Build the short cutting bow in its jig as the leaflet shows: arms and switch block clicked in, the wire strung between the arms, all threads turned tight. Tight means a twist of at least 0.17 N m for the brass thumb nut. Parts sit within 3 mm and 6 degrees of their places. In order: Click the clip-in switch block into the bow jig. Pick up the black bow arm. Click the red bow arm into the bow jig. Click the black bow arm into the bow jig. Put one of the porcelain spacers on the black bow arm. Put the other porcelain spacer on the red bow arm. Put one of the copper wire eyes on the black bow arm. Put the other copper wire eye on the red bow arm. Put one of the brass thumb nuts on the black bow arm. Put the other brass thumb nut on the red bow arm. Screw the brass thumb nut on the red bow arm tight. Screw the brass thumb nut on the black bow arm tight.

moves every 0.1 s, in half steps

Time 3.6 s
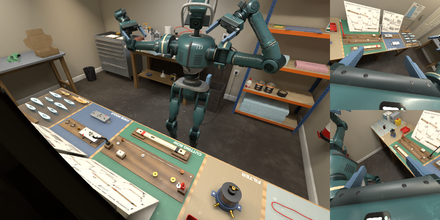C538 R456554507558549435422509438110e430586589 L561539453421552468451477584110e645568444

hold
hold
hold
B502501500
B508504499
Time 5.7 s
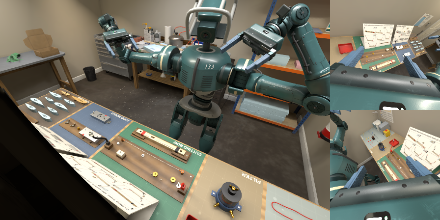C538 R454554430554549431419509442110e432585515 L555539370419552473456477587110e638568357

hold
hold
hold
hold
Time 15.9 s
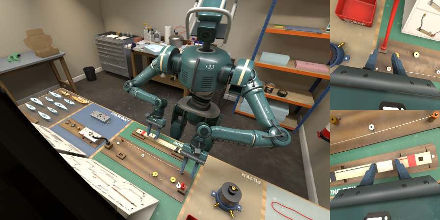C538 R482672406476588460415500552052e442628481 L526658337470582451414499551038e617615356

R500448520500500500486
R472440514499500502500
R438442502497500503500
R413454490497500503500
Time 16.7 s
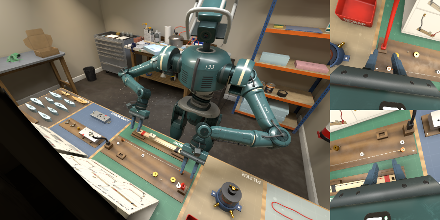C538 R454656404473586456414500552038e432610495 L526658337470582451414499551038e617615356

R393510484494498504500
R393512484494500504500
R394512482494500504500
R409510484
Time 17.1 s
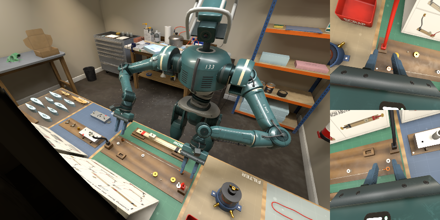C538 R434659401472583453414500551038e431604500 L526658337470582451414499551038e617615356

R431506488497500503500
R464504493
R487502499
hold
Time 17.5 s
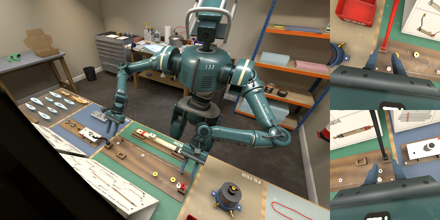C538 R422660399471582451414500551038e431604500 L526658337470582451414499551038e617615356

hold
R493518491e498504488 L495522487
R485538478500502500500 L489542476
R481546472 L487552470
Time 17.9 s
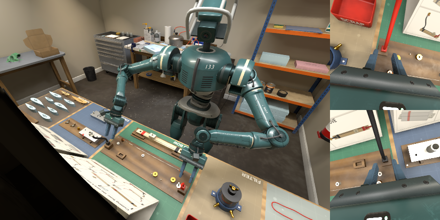C538 R420665396470582451414500552038e431605498 L524664333470582451414500551038e616617357

R483544475500502500500 L487550470
R486534481 L489540476
R491526485 L492530483
R495514491 L495516491
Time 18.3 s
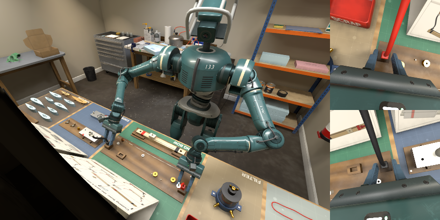C538 R417672392470582451415500552038e432610493 L522672329470582451414500551038e613619358

hold
R500498500
R500498500500500500462 L502500501500500500462
hold
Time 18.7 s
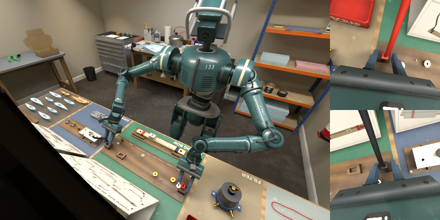C538 R417672392470582451415500552028e432611493 L522672329470582451414500551032e613620358

L500500500
hold
hold
hold
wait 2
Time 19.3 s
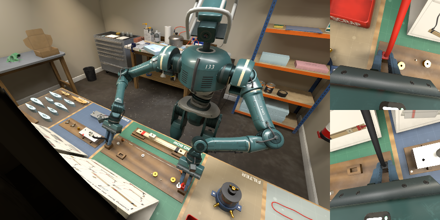C538 R417672392470582451415500552017e432611493 L522672329470582451414500551017e613620358

R497480501 L500480500
R497460501500498500500 L497460503
R497442501499490502500 L486442518500510500500
R500442500499480502500 L471442536499520502500
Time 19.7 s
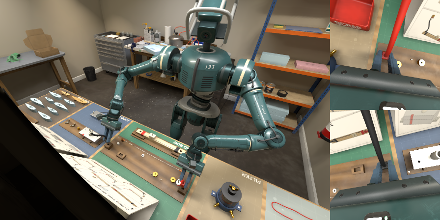C538 R417665392471582450413500550017e431607494 L521665330469582452416499554017e613617357

R503458499498470499500 L461460551499528502500
R503478499498464499500 L451482562500534500500e479492493
R501490498497462501500 L448494569500538500500e474496495
R501492498497462501500 L448494569499538502500e473500497
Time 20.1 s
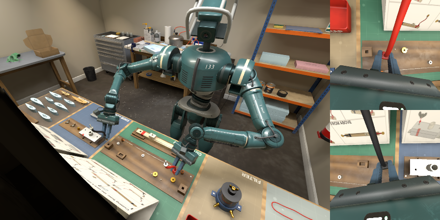C538 R417659392483582445405500530017e430602497 L512660341460582459428500570017e609616355

R502490501500464500500 L449494567499538502500e472502499
R502488501500464500500 L449494567499538502500e468500499
R502492501499462502500 L449494567500538500500
R500492500497462501500 L449494567500536500500
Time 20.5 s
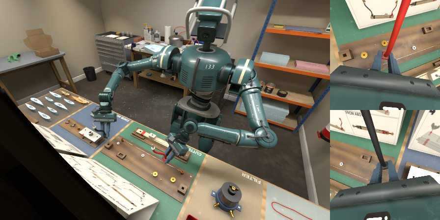C538 R418657392500581441400500499017e430600498 L500658357448581473454500589017e602616355

R500492500498468499500 L451492568499536502500
R502492501500476500500 L451494568501538503500
R502496501499486502500 L451494568501538503500
R500498500 L451492568499538502500
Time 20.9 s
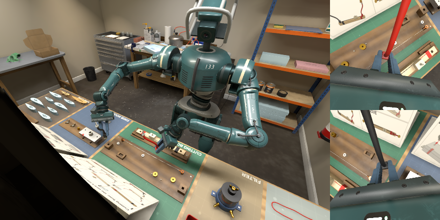C538 R418655392511580442402500481017e430601497 L489657372442581489480499598017e593616355

L453492569500538500500
R500500500500500500500 L453494569500536500500
R500500500 L453494569499536502500e447488507
L455494570499538502500
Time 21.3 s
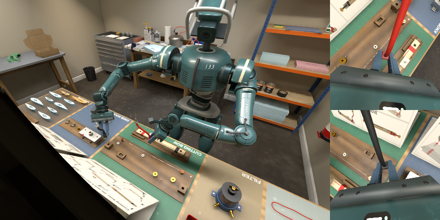C538 R418656392511580442402500480017e430601497 L478656386441581504507500600017e581614357

L457500573500538500500
L462510577502538501500
L470524585501538503500
L477534588499536502500
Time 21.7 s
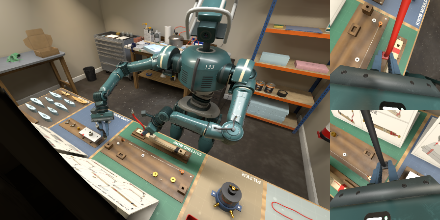C538 R418655392511580442402500481017e430601497 L470658403444580521535500594017e570614361

L483534580500530500500
L486526562500524500500
L494516534500514500500
hold
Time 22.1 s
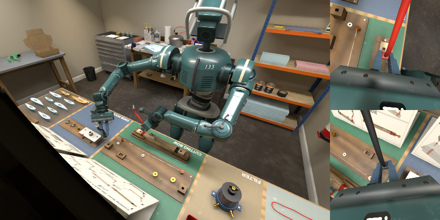C538 R418655392511580442402500481017e430601497 L467664416449580530551500586017e563617367

hold
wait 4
L501500498
hold
hold
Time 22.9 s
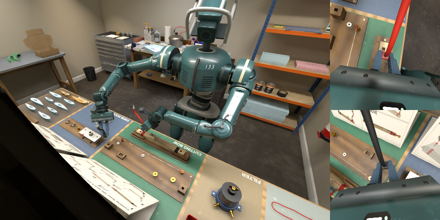C538 R418655392511580442402500481017e430601497 L467664416449580530551500586017e563617367

L500500500
hold
L497502501
L495502502
L491502505
L489504504
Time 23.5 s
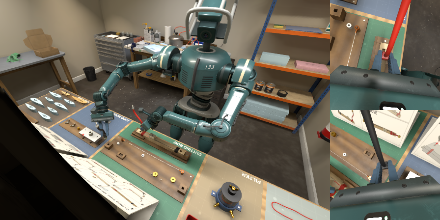C538 R418655392511580442402500481017e430601497 L466665417449580530551500586017e562617367

L489504504
L489504504
L491504505
L491504505
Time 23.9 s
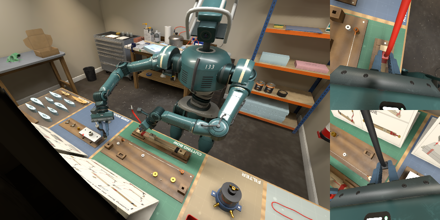C538 R418655392511580442402500481017e430601497 L464666418449580530551500586017e560617369

L489504504
L489504504
L489504504
L491504505
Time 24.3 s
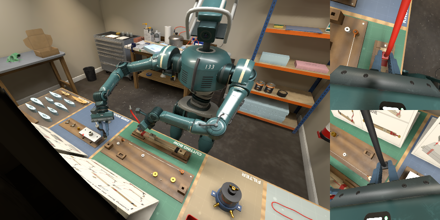C538 R418655392511580442402500481017e430601497 L461667419449580530551500586017e558617371

L494506504
L497508501
L501510498
L501510498
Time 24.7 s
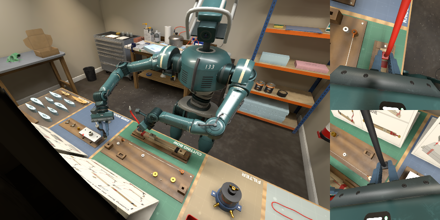C538 R418655392511580442402500481017e430601497 L461669419449580530551500586017e558618372

L500510500
L500510500
L500510500
L500512500
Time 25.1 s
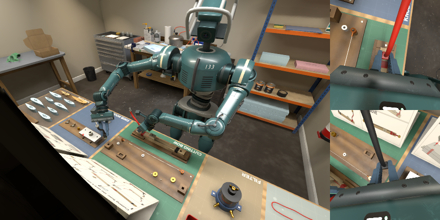C538 R418655392511580442402500481017e430601497 L461671419449580530551500586017e558619372

L500512500
L500510500
L500512500
L500516500500500500500
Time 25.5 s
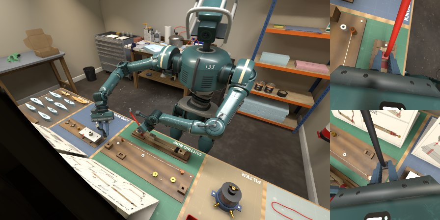C538 R418655392511580442402500481017e430601497 L461672419448580530551500586017e558620373

L500522500
L500526500
L500530500
L500534500
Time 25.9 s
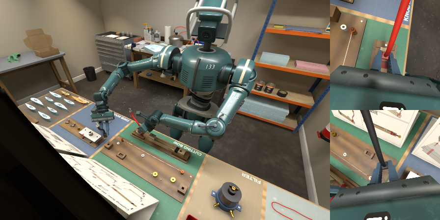C538 R419655392511580442402500481017e430601497 L461672419447579531551500586017e558620373

L500538500
L498502499501500498500
L498502499499500497500
hold
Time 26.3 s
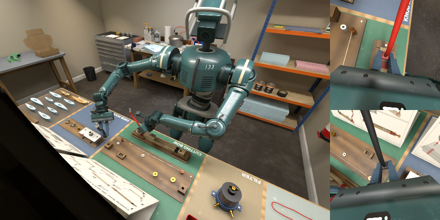C538 R418656392512580442402500481017e430601497 L461672419447579532551500586017e559620372

hold
hold
L498502499499500497500
L500500500500500500500
hold
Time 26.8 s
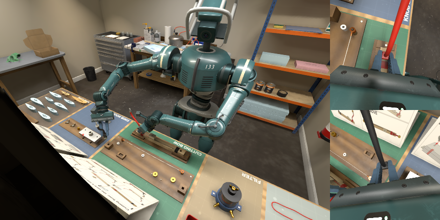C538 R418655392511580442402500481017e430601497 L461672419447579531551500586017e559620373

hold
hold
L498500499500500500517
hold
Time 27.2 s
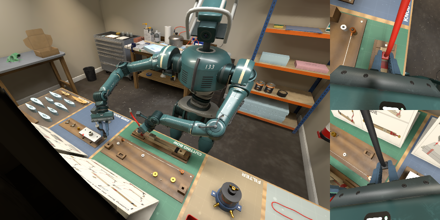C538 R418655392511580442402500481017e430601497 L461672419447579531551500586017e559621373

hold
hold
L502500501
L515484491498500495500
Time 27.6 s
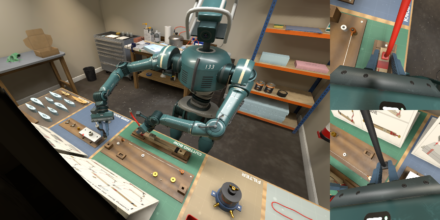C538 R418655392511580442402500481017e430601497 L461672419447579531551500586034e559620373

R503500499 L531466479498498495493
R524498489500490500500 L545458461497494497500
R554494476500478500500 L557464444500490496500
R579490464500470500500 L561468430500484496500
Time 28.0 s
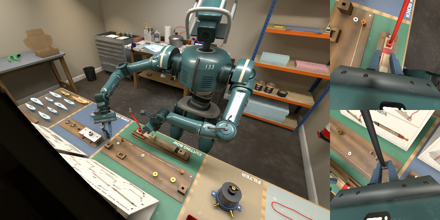C538 R423655390516580443404500473017e430602495 L469664411448581528547500588027e567616364

R591488461500464500500 L563474425500482496500
R594486460500462500500 L564478423498482495500
R594488460500462500500 L565478421499482493500
R597488462500464500500 L567478422499482493500
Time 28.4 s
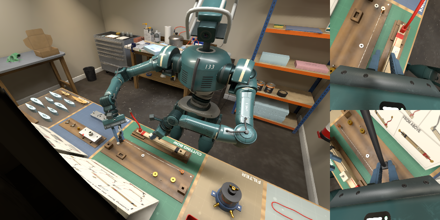C538 R446652380532581450416500445017e430606485 L485658392448583519533499594027e582613356

R602492466500468500500 L567480420499480493500
R605496480500476500500 L567484422500480496500
R607504494500486500500 L567492422500480496500
R607508505498494499500 L567500422498482495500
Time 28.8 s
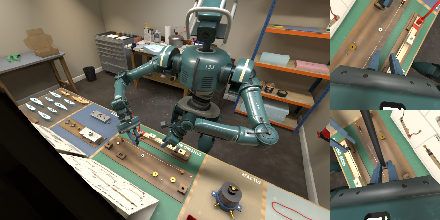C538 R465652376539581456425499434017e432610476 L498655378448585512520499598027e599609351

R609510510499496497500 L567508420499482493500
R611512511 L565510419499480493500e569478497
R609512510501498498500 L565510419498480495500
R606514511500494500500 L567510420498480495500
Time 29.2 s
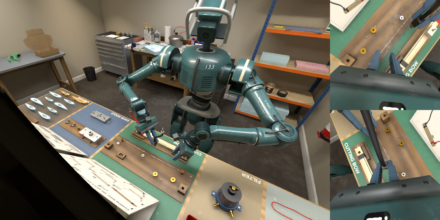C538 R492654379540580456427500432017e435615471 L514657358451587503504499600027e614605351

R607520516500488500500e521524461 L567510420500480496500
R605530519500478500500 L558508431500484496500
R599538523500470500500 L545508446500488496500
R584538523501470498500 L527504468499492497500
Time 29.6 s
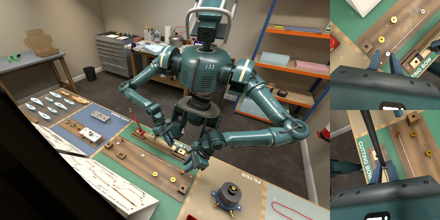C538 R514661383547581464439500420017e440621463 L526659345454589498493499600027e625602353

R566530520501474498500 L510502487
R540518513500484500500
R515508505500494500500
hold
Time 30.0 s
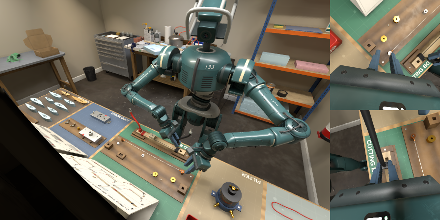C538 R521665385550581469448500415017e443624459 L526659344454589497493500600027e626602353

hold
R500498500
R503500499
R505502493
R508502492
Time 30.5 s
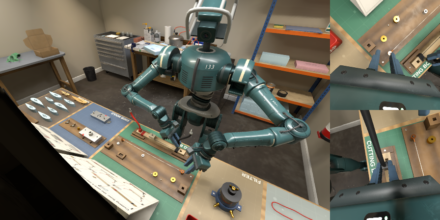C538 R522665384551580469448500415017e444624459 L526659344454589497493500600027e626602353

R508502492
R508504492500498500500
R508504492
R508502492
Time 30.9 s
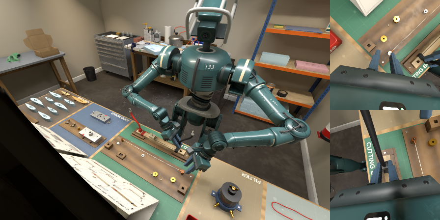C538 R523665383551580469448500414017e445625457 L526659344454589497493500600027e626602353

R508502492
R508502492
R508502492
R508504492
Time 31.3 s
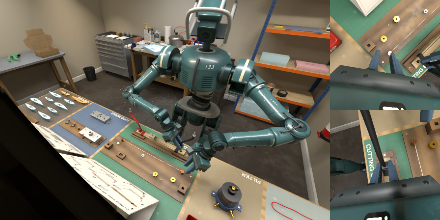C538 R525666381551580469448500414017e447625455 L526659344454589497493500600027e626602353

R504508495
R503510499
R500510500
R500510500
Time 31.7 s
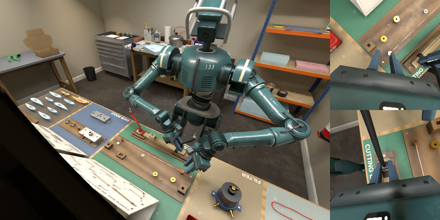C538 R525668381551580469448500414017e447626454 L526659344454589497493500600027e626602353

R500510500
R500510500
R500510500
R500510500
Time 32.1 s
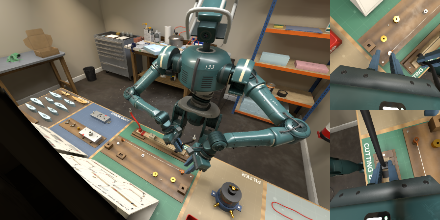C538 R526670381551580469448500414017e448627455 L526659344454589497493500600027e626602353

R500510500
R500512500
R499516502
R497520501
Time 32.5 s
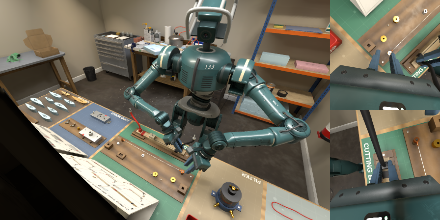C538 R526671381552580469448499414017e448627455 L526659344454589497493500600027e626602353

R497524501
R497528501
R498532499
R498536499
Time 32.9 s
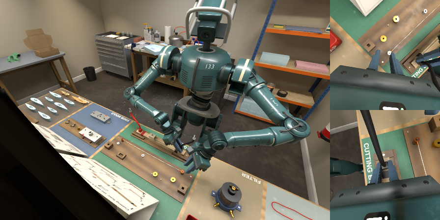C538 R526671381552579469449500414017e448628456 L526659345454589496493500600027e626602353

R499502497502500501500
R498502499503500503500
hold
hold
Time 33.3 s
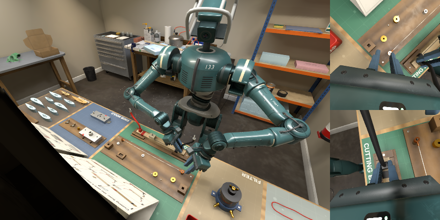C538 R526671381552579469449500414017e448628456 L526659344454589497493500600027e626602353

hold
hold
R497502501500500504517
hold
hold
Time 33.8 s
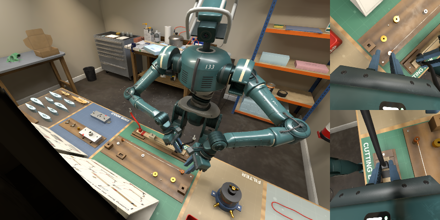C538 R525671381551580469448500414026e448628456 L526659344454589497493500600027e626602353

hold
R497496501
R483480508502502501500
R463464515502504501488 L496502500500500500495
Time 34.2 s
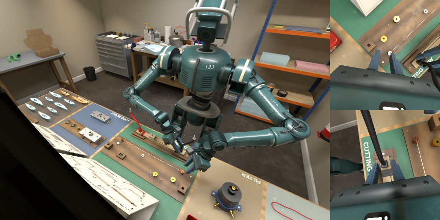C538 R524670381551581469448500415034e447627456 L526659344454589497493500600027e626602353

R436468512502510501500 L470506504501496498500
R414482506504516502500 L441510509501494494500
R402494501504522502500 L417514514501492492500
R396502498504526502500 L409516519501490492500
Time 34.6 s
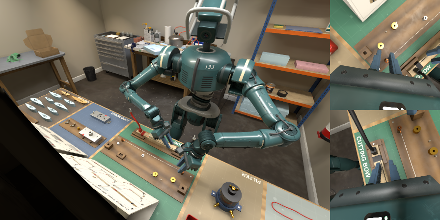C538 R507665383546582465439501421022e440621465 L515661346457590496489499599022e614605351

R394506498505526504500 L410518531501488492500
R393506495505526504500 L416516542501488492500
R393506495503526503500 L420516553501488492500
R394506498504526502500 L423516558501490492500
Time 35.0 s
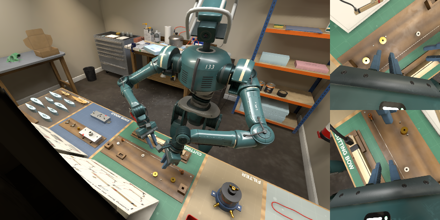C538 R484666382537584460425501434022e435616474 L497665354464593494480499598022e592609352

R394506498505526504500 L425518561501490492500
R394504498505526504500 L425518561501488492500
R393504500503528503500 L425518561501488492500
R394506504503528503500 L428516560501490492500
